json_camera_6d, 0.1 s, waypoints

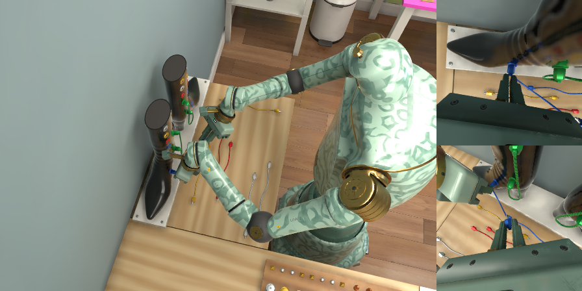R -49 -17 1508, -51 64 57, -50 -76 41, 12. L -134 95 1496, -36 34 87, 34 -82 46, 4. Base. Camera 1459, 2 -48 -88
{"right": {"position": [-0.049, -0.017, 1.508], "rotation": [-0.700, 0.079, -0.709, -0.500, -0.763, 0.409], "gripper": 0.012}, "left": {"position": [-0.134, 0.095, 1.496], "rotation": [-0.870, -0.457, -0.182, 0.337, -0.824, 0.456], "gripper": 0.004}, "base": [0.000, 0.000, 0.000]}

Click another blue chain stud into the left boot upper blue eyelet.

{"right": {"position": [-0.050, -0.016, 1.509], "rotation": [-0.692, 0.088, -0.716, -0.511, -0.761, 0.400], "gripper": 0.000}, "left": {"position": [-0.137, 0.095, 1.497], "rotation": [-0.860, -0.471, -0.197, 0.345, -0.820, 0.456], "gripper": 0.007}, "base": [0.000, 0.000, 0.000]}
